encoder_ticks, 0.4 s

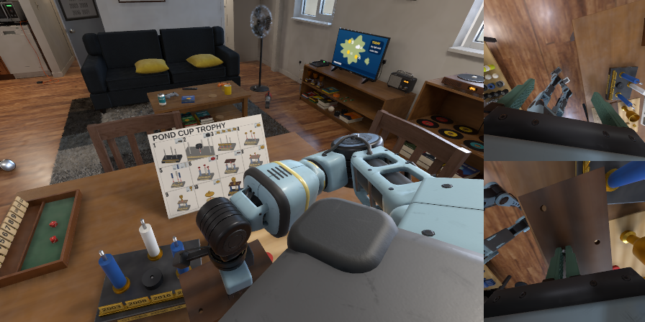R joints 79 56 -85 134 68 -92 12, 307 -228 895, -3 -5 -100, 92 -40 -1, 7. L joints 140 62 -87 130 -57 104 -67, 298 261 1200, 0 1 -100, 64 -77 -1, 110. Torso joints 479. Base. Head -46 37. Camera 123 -63 1415, 56 -57 -60, -72 -70 0
2949,2683,1082,3575,2823,1007,2182,7,3637,2756,1057,3532,1401,3233,1280,110,479,0,0,2048,1526,2466

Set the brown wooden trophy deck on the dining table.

2998,2465,1102,3552,2880,924,2388,0,3636,2757,1057,3533,1401,3233,1280,110,479,0,0,2048,1527,2466
